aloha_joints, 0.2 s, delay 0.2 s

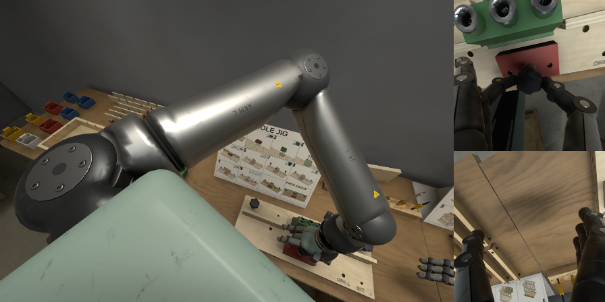R joints 101 59 -125 91 -65 5 31, 518 -432 121, 0 0 -100, 0 100 0, 126, tips 0 -75 145, 23 74 147, 0 74 147, -23 74 147. L joints 98 -10 -121 106 -57 -1 -63, 342 -83 94, 0 0 -100, 6 -100 0, 29, tips 0 24 144, 23 -84 143, 0 -23 146, -23 -79 145. Torso joints 852. Base. Head 42 53. Camera 111 47 731, 45 41 -80, 67 -75 0
[1.715, -0.179, -2.107, 1.846, -0.990, -0.012, -1.096, 0.23, 0.000, 0.024, 0.144, 0.023, -0.084, 0.143, 0.000, -0.023, 0.146, -0.023, -0.079, 0.145, 1.769, 1.029, -2.175, 1.585, -1.133, 0.092, 0.545, 1.00, 0.000, -0.075, 0.145, 0.023, 0.074, 0.147, 0.000, 0.074, 0.147, -0.023, 0.074, 0.147, 0.852, 0.000, 0.000, 0.000, 0.728, 0.918]

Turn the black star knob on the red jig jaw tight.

[1.735, -0.191, -2.123, 1.853, -0.965, -0.002, -1.257, 0.12, 0.000, 0.018, 0.142, 0.023, -0.086, 0.141, 0.000, -0.013, 0.143, -0.023, -0.078, 0.145, 1.771, 1.030, -2.175, 1.587, -1.134, 0.092, 0.546, 1.00, 0.000, -0.075, 0.145, 0.023, 0.074, 0.147, 0.000, 0.074, 0.147, -0.023, 0.074, 0.147, 0.851, 0.000, 0.000, 0.000, 0.727, 0.918]
